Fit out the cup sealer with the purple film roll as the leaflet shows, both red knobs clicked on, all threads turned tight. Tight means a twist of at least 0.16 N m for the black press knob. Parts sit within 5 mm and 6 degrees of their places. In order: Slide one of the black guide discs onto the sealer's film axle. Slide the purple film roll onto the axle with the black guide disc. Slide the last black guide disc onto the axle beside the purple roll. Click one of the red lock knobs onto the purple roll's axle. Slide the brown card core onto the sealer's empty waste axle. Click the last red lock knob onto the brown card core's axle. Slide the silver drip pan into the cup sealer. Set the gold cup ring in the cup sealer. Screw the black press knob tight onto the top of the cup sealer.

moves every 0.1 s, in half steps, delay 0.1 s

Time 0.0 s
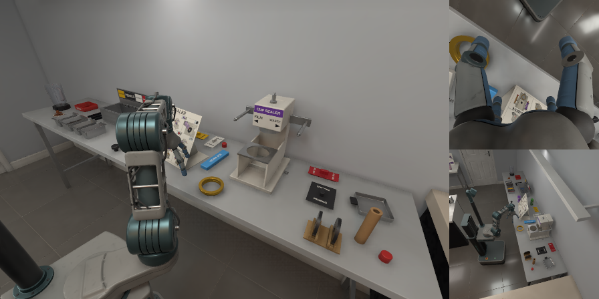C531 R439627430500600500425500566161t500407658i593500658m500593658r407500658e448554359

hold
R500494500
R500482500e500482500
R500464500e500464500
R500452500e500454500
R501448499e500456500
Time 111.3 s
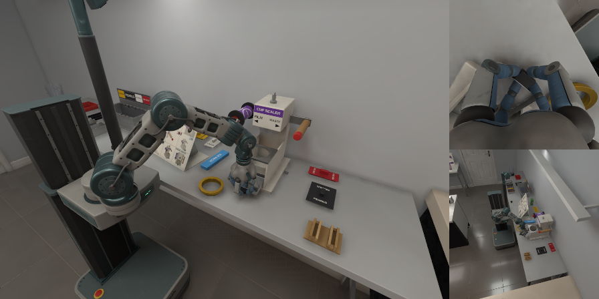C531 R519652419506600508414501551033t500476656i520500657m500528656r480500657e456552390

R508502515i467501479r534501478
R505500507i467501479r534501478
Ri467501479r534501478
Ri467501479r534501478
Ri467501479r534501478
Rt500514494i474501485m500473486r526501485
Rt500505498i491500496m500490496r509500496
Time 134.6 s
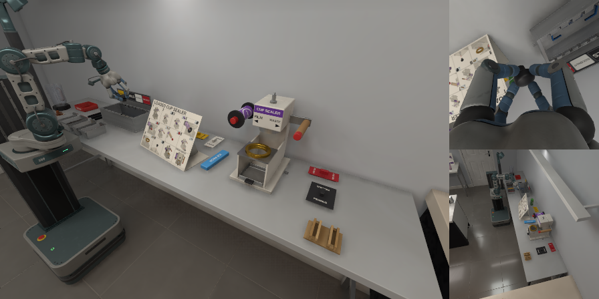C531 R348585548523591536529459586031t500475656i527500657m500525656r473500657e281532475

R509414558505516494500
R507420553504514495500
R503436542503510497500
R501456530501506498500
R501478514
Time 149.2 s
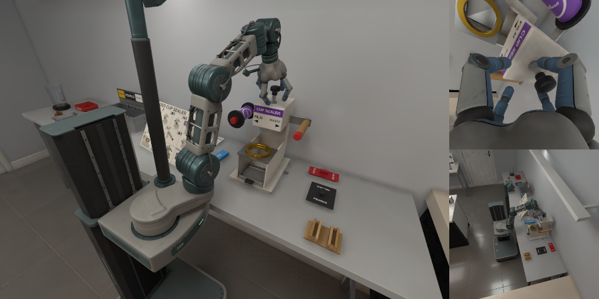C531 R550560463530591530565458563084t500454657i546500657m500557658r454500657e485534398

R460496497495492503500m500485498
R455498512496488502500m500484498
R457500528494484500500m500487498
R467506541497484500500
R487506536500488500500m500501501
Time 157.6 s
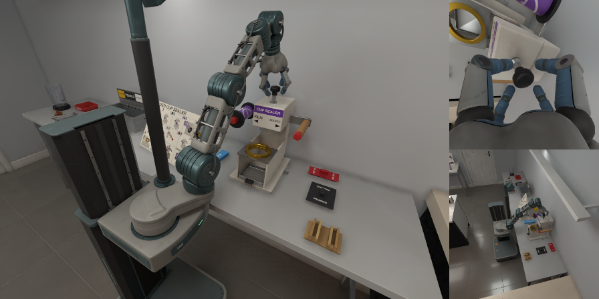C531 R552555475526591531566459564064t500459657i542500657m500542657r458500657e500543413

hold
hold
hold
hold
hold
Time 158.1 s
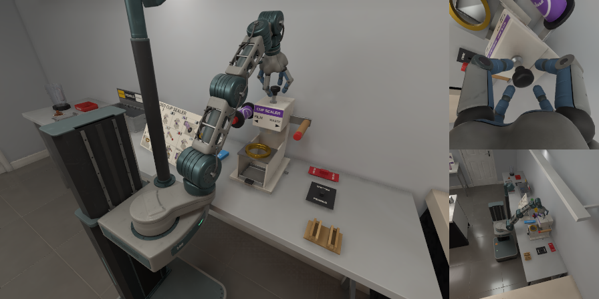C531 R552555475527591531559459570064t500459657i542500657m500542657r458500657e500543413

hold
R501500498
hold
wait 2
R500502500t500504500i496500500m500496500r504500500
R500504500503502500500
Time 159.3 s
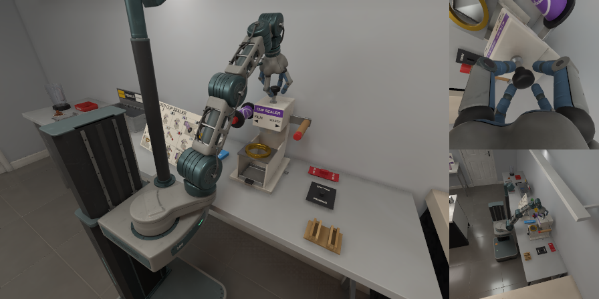C531 R553556475528591532560458568051t500466658i535500658m500536658r464500658e499542410

Rt500506500i494500500m500495500r505500500
Rt500506500i495500500m500495500r505500500
Rt500506500i495500500m500495500r505500500
Rt500506500i497500500m500495500r502500500
R500500500502502501500t500500499i499500500m500495500r500500499
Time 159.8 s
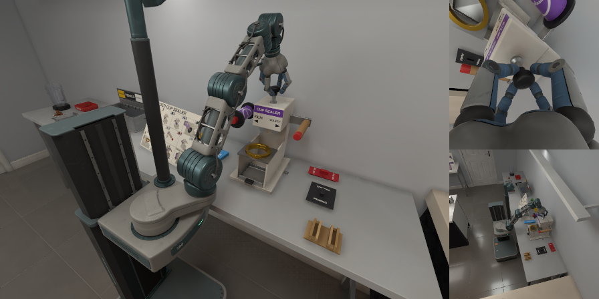C531 R553556475528591532559458568036t500474658i529500658m500529658r469500658e499541410

R500500500505510504500t500504498i494500498m500496498r506500498
R500500500506522508500t500508496i488500495m500490495r512500495
R500500500511540515500t500512495i483500492m500486493r517500493
R500500500517558520500m500485494r516500494
R498498499521568524500m500486494
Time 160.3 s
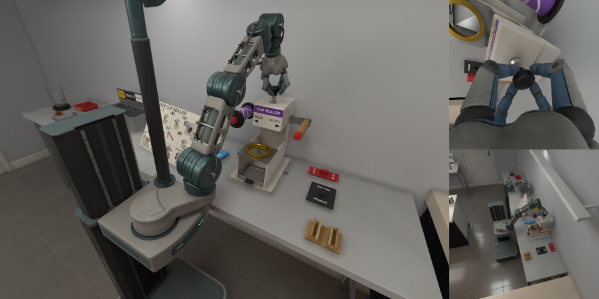C531 R553556475527591532576459551033t500475657i528500658m500527657r471500657e498541410

R498496499523574525500i484500493r514500495
R497496500524578527500r511500496
R497494500524582527500
R497494500526582528500
R496494499525582530500
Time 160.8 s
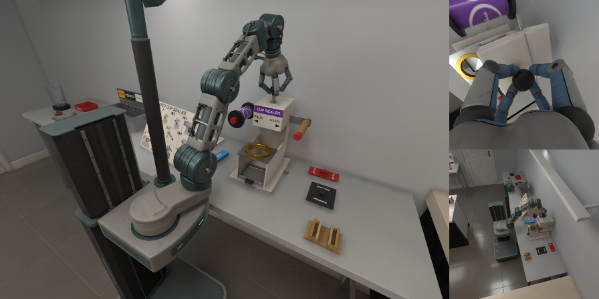C531 R553557475528591532595478480032t500475657i526500657m500526656r475500656e493539413

R497494497525582530500
R497494497526580528500
R495492496524576527500t500512495i488499495m501485494r509499496
R497492497523572525500
R498492496520568523500
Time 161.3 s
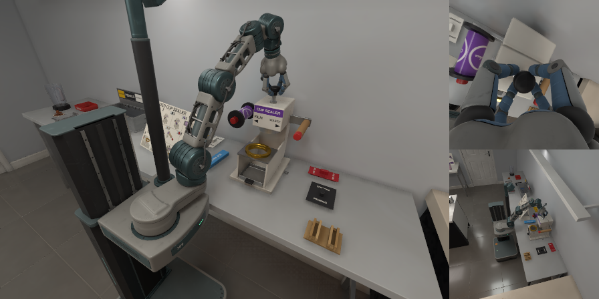C531 R553557476527591532561509421035t500475658i525500657m500529658r474500656e490540419

R498494493520562520500t500511495i489499495m501483492r510499496
R497494492517552517500i489499495m501484493r510499496
R497494492512542513500m501483493
R495494490506526508500
hold
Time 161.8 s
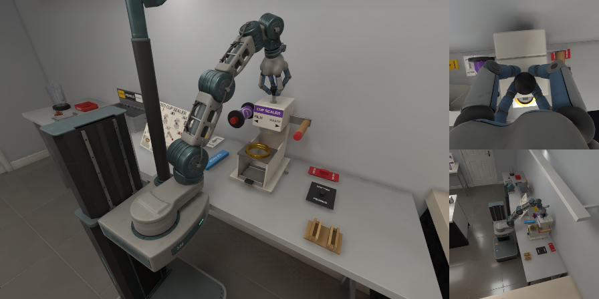C531 R553557476528591532517528406031t500478656i524500656m500527657r474500656e490542423

hold
R495492490t500506498i491500497m501488495r508500497
R494492489t500502499i497500499m500496498r503500499
Rt500499500i501500500m500501500r499500500
R493488486t500497500i503500500m500503500r497500500
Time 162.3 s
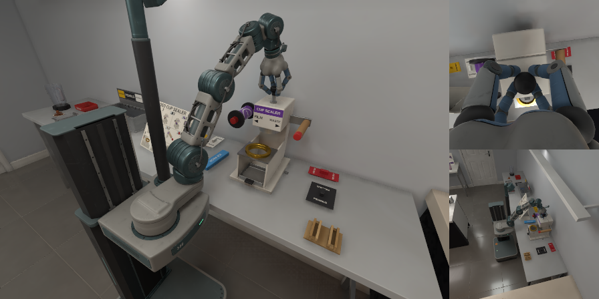C531 R553557476528591532515529405032t500477657i525500657m500528657r474500657e489542423

R486478477501502498500t500496500i504500500m500505500r495500500
R479470463t500482499i516500499m500516499r482500499
R472468438500504500500t500480499i519500499m500518499r480500499
R470472415499508502500i515500499m500511500r488500500
R469478411499510502500t500496500i505500500m500503500r497500500
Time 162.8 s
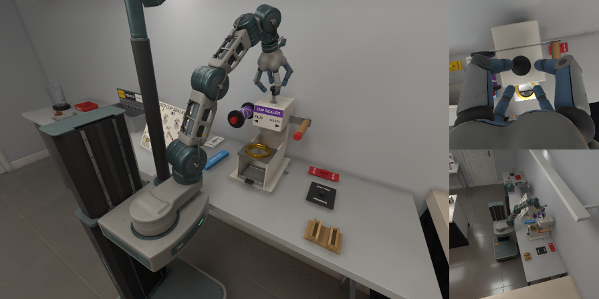C531 R549550466529590532512530405070t500455657i543500657m500544657r455500657e485538418

R468480416499510502500
R476484431497508500500
R484490451t500502500
R493496478497502503500i499500500
R498498493499502502500
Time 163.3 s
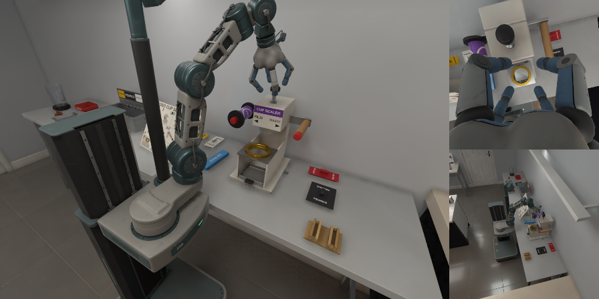C531 R542546448531590530505530405071t500455657i545500657m500545657r455500657e474533407

hold
hold
hold
hold
hold
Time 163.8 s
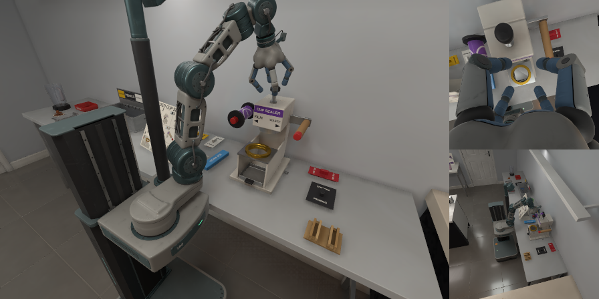C531 R542546448531591529505529404071t500456657i545500657m500545657r455500657e474533406

hold
hold
hold
hold
hold
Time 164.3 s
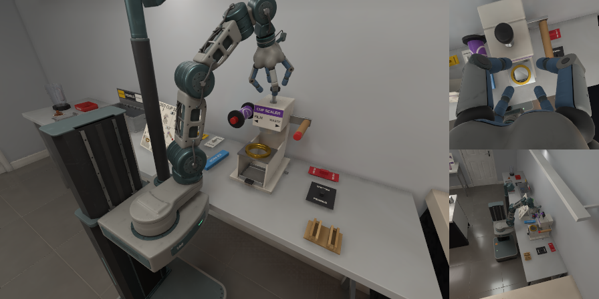C531 R542546448531591529505529404071t500456657i545500657m500545657r455500657e474533407

done
